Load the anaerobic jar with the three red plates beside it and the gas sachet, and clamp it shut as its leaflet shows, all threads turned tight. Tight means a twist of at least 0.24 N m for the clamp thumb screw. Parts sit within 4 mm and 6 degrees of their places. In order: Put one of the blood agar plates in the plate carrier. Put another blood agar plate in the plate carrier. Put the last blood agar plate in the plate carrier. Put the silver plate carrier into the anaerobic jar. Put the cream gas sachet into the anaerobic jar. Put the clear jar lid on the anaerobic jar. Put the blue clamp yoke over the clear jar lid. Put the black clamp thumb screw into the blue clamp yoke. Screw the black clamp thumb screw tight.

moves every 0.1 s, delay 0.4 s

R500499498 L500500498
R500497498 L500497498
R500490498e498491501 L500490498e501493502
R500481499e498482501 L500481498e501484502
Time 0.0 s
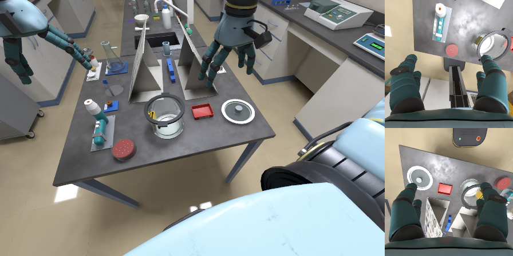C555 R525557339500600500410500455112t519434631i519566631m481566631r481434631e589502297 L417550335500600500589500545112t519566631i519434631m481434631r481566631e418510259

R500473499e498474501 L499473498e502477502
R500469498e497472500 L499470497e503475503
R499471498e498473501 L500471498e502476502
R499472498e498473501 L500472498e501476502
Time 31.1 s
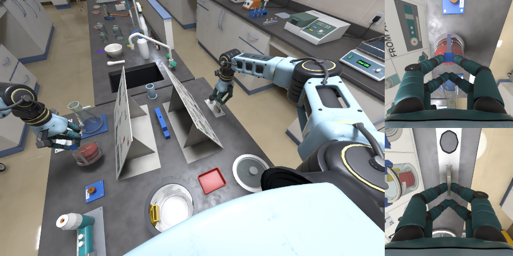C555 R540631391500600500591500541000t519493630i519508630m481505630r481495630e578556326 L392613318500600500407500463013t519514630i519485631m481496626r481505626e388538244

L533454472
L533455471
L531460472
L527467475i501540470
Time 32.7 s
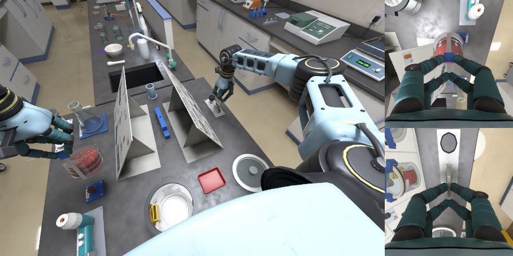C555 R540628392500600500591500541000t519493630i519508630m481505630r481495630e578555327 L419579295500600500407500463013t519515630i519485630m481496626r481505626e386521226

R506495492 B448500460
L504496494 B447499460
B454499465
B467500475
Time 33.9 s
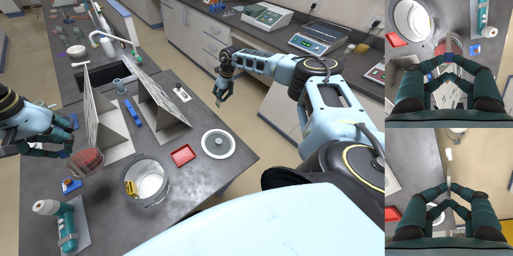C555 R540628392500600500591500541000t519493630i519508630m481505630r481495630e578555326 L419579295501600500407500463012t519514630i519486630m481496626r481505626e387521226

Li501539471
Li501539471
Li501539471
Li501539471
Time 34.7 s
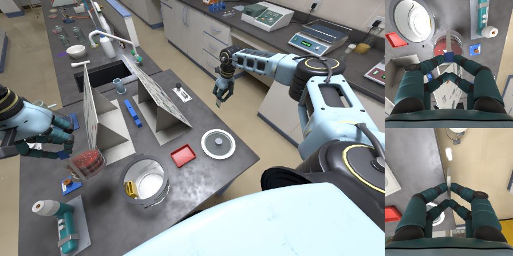C555 R540628391500600500591500541000t519493630i519508630m481505630r481495630e578554326 L420579295500600500407500463013t519515631i519486630m481496626r481505626e386521225

R490495465 L523502494500536500500i501539472
R489493459 L526501493500544500500i501539471
R489495459 L526501493500549500500i501539471
R490498464 L525501494500551499500i501539471e503501512
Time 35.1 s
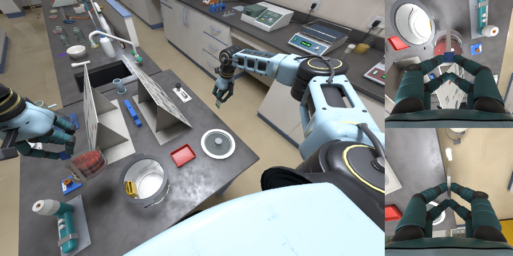C555 R539628389500600500591500541000t519493630i519508630m481505630r481495630e579554326 L421579295500600500405500470013t519515631i519486630m481496626r481505626e386521226

R492505474 L523502494500552499500i501539472e504501512
R494508483 L521501495500552499500i501539472e504501511
R497507491t500525484i500461469 L521501495500552500500i501539472
L521500495500552500500i501539472
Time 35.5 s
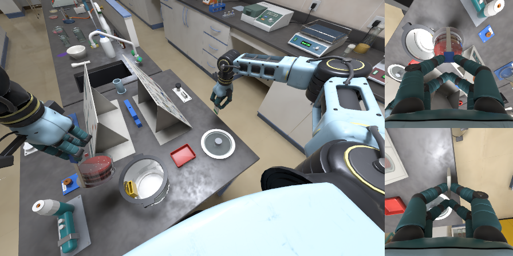C555 R535626376500600501591499541000t519493630i519508630m481505630r481495630e587553323 L430580293499600500403499523013t519515631i519486630m481496626r481505626e386522230

L521500494500553500500i501539472
L520501494500553499500i501539472
L520501494500552499500i501539472e504503512
L520501494500552499500i502539472
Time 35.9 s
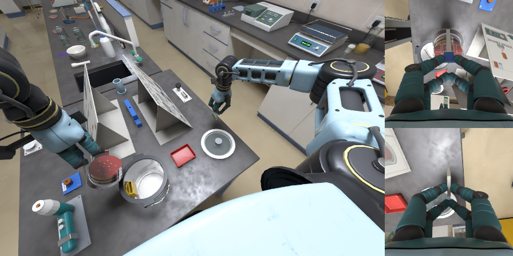C555 R533628371500600500591500541000t519493630i519508630m481505630r481495630e589553321 L437581292500600500430500571013t519515631i519486630m481496626r481505626e388522233

L521501494500552500500i502539472
L522502494500552500500i502539472
L523503494500552500500i502539472
L523504494500551499500i502539472e508504516
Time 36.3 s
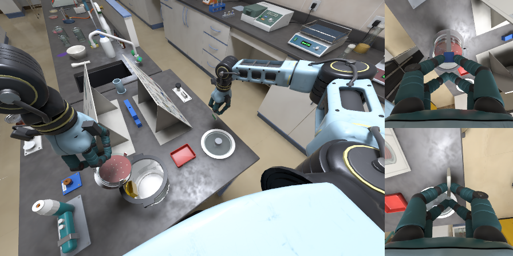C555 R533629371500600500591500541000t519492630i519508630m481505630r481495630e589553321 L445582290500600500495500600013t519515631i519486630m481496626r481505626e389524238

L523505494500548499500i502539472
L522507494500542499500i502539472
R500499498 L517509494501534500500i502539472
L512509495501524499500i502539472
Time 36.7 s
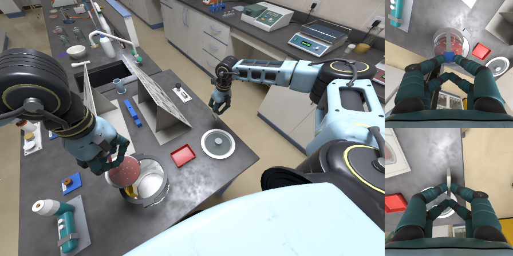C555 R533629371500600500591500541000t519492630i519508630m481505630r481495630e589553321 L453583288499600500556501583013t519515631i519486630m481496626r481505626e391525243

L506506497501513500500i502539472
Li502539472
L500500498500501500500i502539472
Li502539472
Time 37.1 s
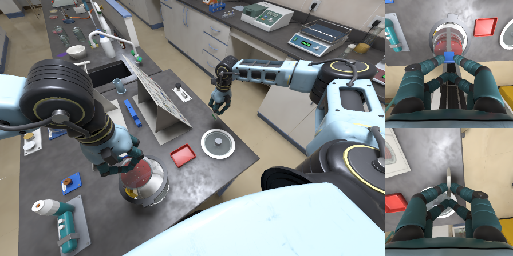C555 R533629371500600500591500541000t519492630i519508630m481505630r481495630e589553321 L460586287500600500589500546013t519515631i519486630m481496626r481505626e394527249

Li502539472
Li502539472
Li502539472
L499498498i502539472
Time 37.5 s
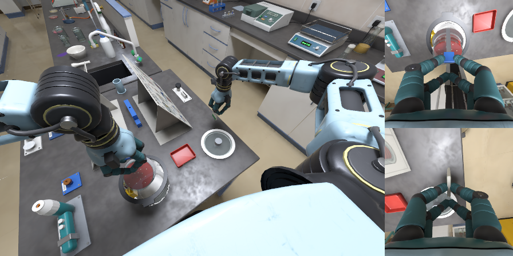C555 R533629371500600500591500541000t519492630i519508630m481505630r481495630e589553321 L461587287500600500592500539013t519515631i519486630m481496626r481505626e394528250

L498498498i502539472
Li502539472
L499499498i502539472
Li502539472
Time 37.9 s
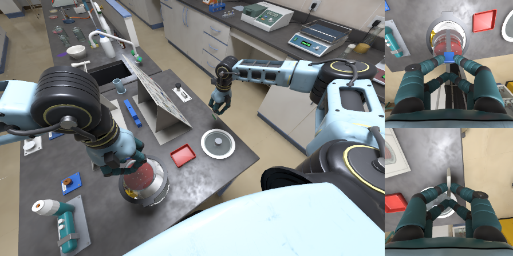C555 R533629371500600500591500541000t519492630i519508630m481505630r481495630e589553321 L461587287500600500592500539013t519515631i519486630m481496626r481505626e394528250

Li502539472
Li502539472
L502506500i502539472
L505516503t499473485i502539472
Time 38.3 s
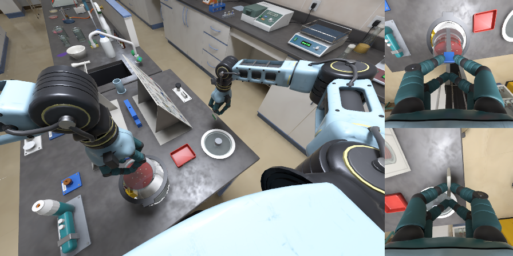C555 R533629371500600500591500541000t519492630i519508630m481505630r481495630e589553321 L461587287500600500592500539013t519515631i519486630m481496626r481505626e394528250

L505530503i502539472
L503541502i502539472
L501548499i502539472
L499549498i502539472e501521508
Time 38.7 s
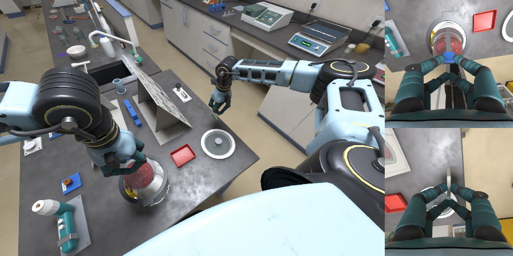C555 R533629371500600500591500541000t519492630i519508630m481505630r481495630e589553321 L461589287500600500592500539013t519515631i519486630m481496626r481505626e394528250

L499544495i502539472e501518506
L498537493i502539472e501514504
L498530492i502539472
L497525491i502539472
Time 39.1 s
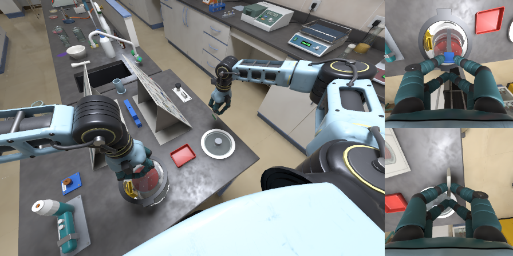C555 R533629371500600500591500541000t519492630i519508630m481505630r481495630e589553321 L463603288500600499592501539013t517515631i519486630m481496626r481505626e395534254

L496520493i501539472
L494515495t501473485i501539472
L493511502i501539472
L492510510i501539472
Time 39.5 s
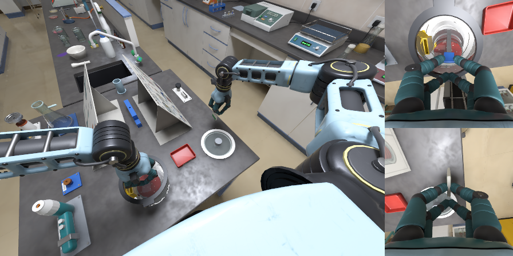C555 R533629371500600500591500541000t519492630i519508630m481505630r481495630e589553321 L462617287500600499592500539013t517515631i519486630m481496626r481505626e396540256

L491511516i501539472
L491513519i501539472
L492513517i501539472
Rt500525485i500461468 L493512514i501538472
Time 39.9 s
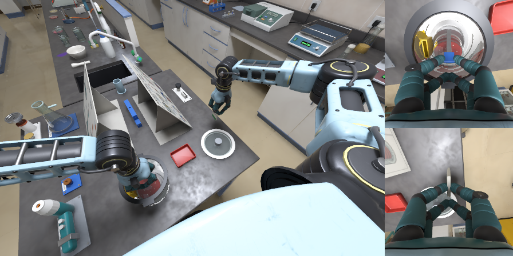C555 R533629371500600500591500541000t519492630i519508630m481505630r481495630e589553321 L460623287500600500592500539013t518515631i519486630m481496626r481505626e395543255

L494510509i501538472
L495508507i501539472
L496506505i501539472
L497504505i501539472
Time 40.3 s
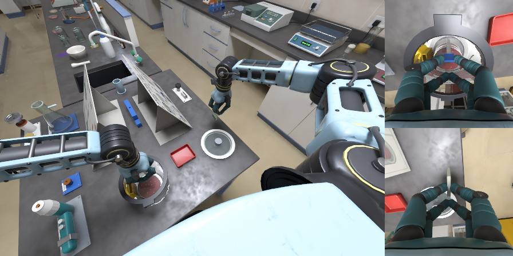C555 R533629371500600500591500541000t519492630i519508630m481505630r481495630e589553321 L457627293500600499592500539013t518515631i519486630m481496626r481505626e395546256

hold
L499500501
hold
hold
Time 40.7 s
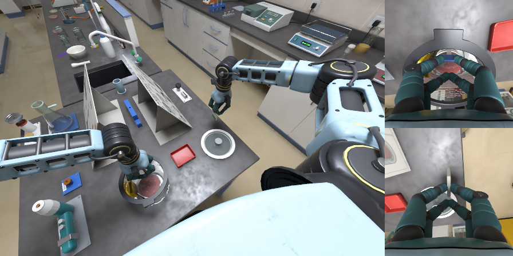C555 R533629371500600500591500541000t519492630i519508630m481505630r481495630e589553321 L456630296500600500592500539013t518515631i519486630m481496626r481505626e396547257

Lt500482492i501528485m500519488r500482489
Lt500496499i500507498m500505498r500495498
Lt500502500i500499500m500498500r500501500
Lt500503500i500497500m500497500r500503500
L499499499t500504500i500496500m500496500r500504500
L500497498
L501493495i500499500m500495501r500504501
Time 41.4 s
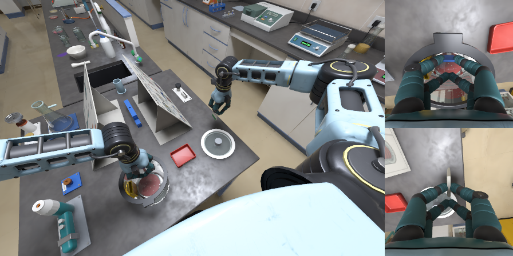C555 R533629371500600500591500541000t519492630i519508630m481505630r481495630e589553321 L456630297500600500592500539014t518515631i519485631m481495627r481506627e396548257

L502487492i500499500m500493502r500507502
L503479490i500499500m500492503r500508503
L503474490m500492503r500508503
L502473493t501501500i500499500
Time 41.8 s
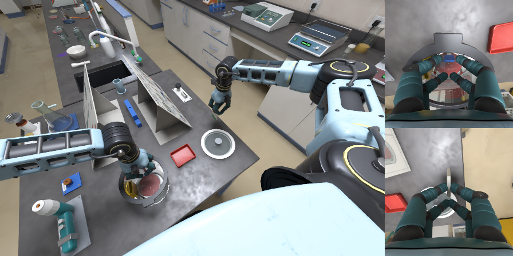C555 R533629371500600500591500541000t519492630i519508630m481505630r481495630e589553321 L456630297500600500592500539023t518520631i519481631m481490627r481510627e396548257

L501477496
L500485497r500502501
Lm500498500
hold
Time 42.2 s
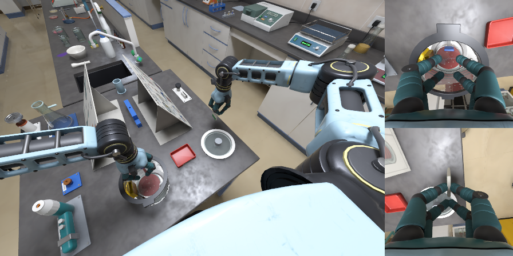C555 R533629371500600500591500541000t519492630i519508630m481505630r481495630e589553321 L457623295500600500592500539024t518520631i519480631m481482630r481518630e395545256

Lm500499500
hold
R499497498 L498498499
R495489493 L492490502
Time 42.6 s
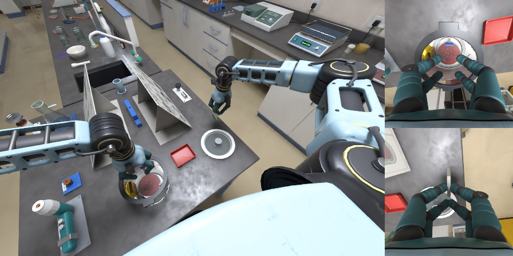C555 R533629371500600500591500541000t519492630i519508630m481505630r481495630e589553321 L457618294500600500592500539025t519521631i519479631m481479631r481520631e395542255

R489479486 L483479505
R478472475 L473467509e489483482
R469469465 L465458511
R460470455 L458449513
R455471448 L454444515
R451473444e480490512 L452441516e495490486
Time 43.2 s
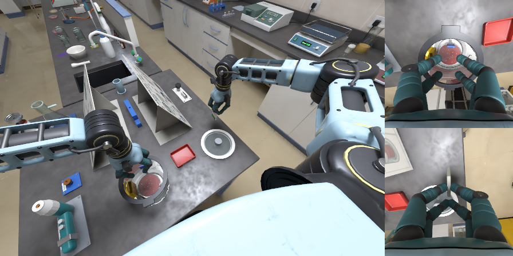C555 R532626369500600500591500541000t519492630i519508630m481505630r481495630e589552321 L454615295500600500592500539025t519521631i519479631m481479631r481521631e393540253

R450475443499501500500 L452440517e496483484
R450478443 L452442516e499482487
R450480442 L454445516e502482492
R449481441 L459452513
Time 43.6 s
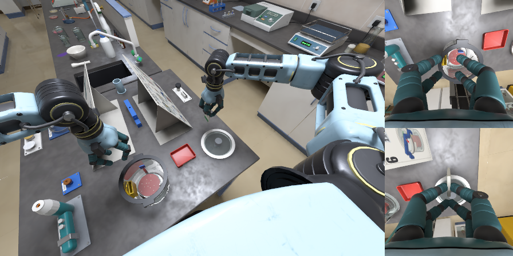C555 R519615355500600501591500541000t519492630i519508630m481505630r481495630e588550322 L441598300500600500592500539025t519521631i519479631m481479631r481521631e389534245

R449482441 L466461512
R449484441 L473474509
R449485441499501501500 L480485507
R448487440 L489493503
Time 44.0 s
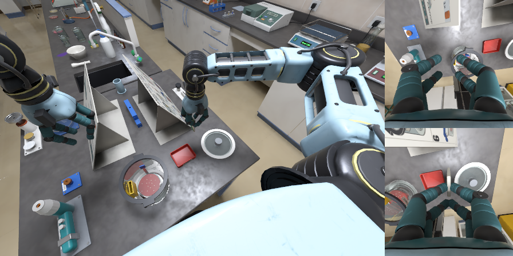C555 R502607336500600501592499540000t519492630i519508630m481505630r481495630e578546327 L424577306501600500592499539025t519521631i519479631m481479631r481521631e388528239

R448488440e431491496
R449492440e431491490
R451495442t500524486i500461467 L501500499
R457500448 L501500499
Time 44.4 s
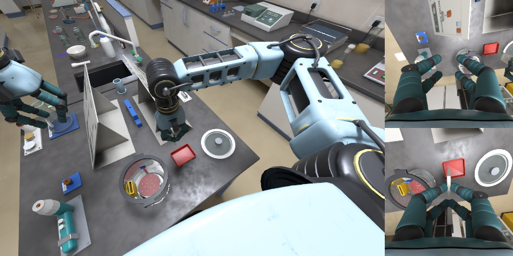C555 R484601316501600501592499540000t519492630i519508630m481505630r481495630e558544332 L414567310501600500592500539025t519521631i519479631m481479631r481521631e389526239

R464504457
R474510469
R484513480
R493510490
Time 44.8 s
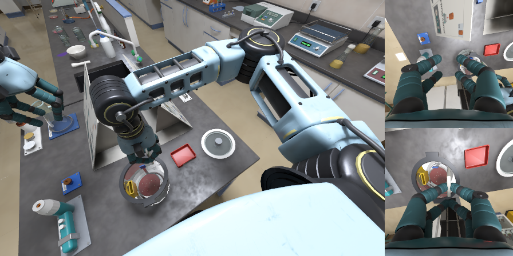C555 R466598296501600501592499539000t519492630i519508630m481505630r481495630e534541329 L413566311500600500592500539025t519521631i519479631m481479631r481521631e389526239

R498505496
hold
hold
hold
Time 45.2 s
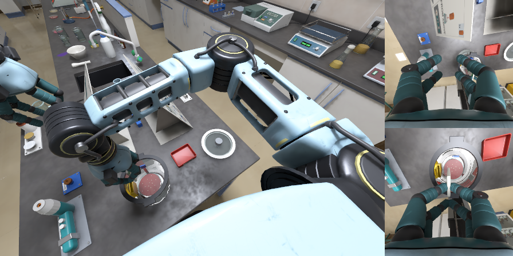C555 R455601284501600500592499539000t519492630i519508630m481505630r481495630e520542324 L412566311500600500592500539025t519521631i519479631m481479631r481521631e390526240

hold
hold
R503500500 L503499500
hold
hold
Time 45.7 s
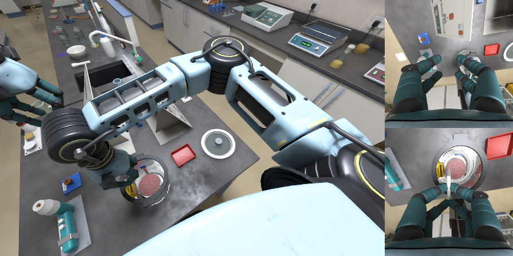C555 R454602283500600500592500539000t519492630i519508630m481505630r481495630e519542323 L412566311500600500592500539025t519521631i519479631m481479631r481521631e389526239

L503499500
hold
hold
R502503501497500503500
R502507502493500506500
